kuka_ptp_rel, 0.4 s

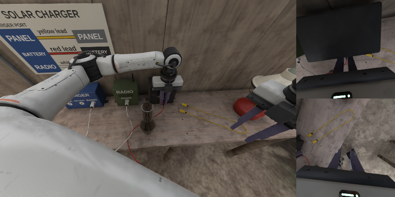R joints 119 50 -108 119 -71 86 -75, 381 -201 177, 0 0 -100, -63 -78 0, 37. L joints 78 24 -80 88 -101 94 -90, 491 92 58, 0 0 -100, 46 -89 0, 14. Torso joints 327. Base. Camera 141 31 492, 60 26 -76, 40 -92 0

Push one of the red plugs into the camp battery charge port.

R: PTP_REL {A1 -0.11, A2 -0.17, A3 -0.04, A4 -0.26, A5 -0.01, A6 -0.02, A7 -0.10}
L: PTP_REL {A1 0.29, A2 -0.19, A3 0.02, A4 -3.49, A5 0.06, A6 -0.45, A7 -3.23}
L: GRIP(0.4)
